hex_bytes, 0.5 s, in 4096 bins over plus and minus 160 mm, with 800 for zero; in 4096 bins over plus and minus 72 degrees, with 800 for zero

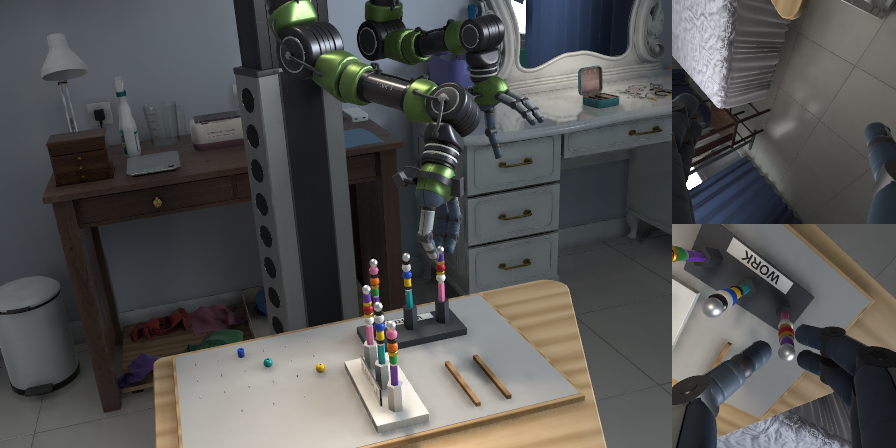R 134 500 1119, 0 100 1, 56 -1 83, 19, tips 0 -19 146, 12 17 146, -12 17 147. L 358 424 1516, 38 76 -53, -40 65 64, 126, tips 0 75 145, 12 -74 147, -12 -74 147. Base. Camera 670, -3 37 93, 100 9 0

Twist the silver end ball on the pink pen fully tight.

7F38027F38027FD3EFD90800800800800800800800800800800800800800800800000800800800800800800800800800800800800
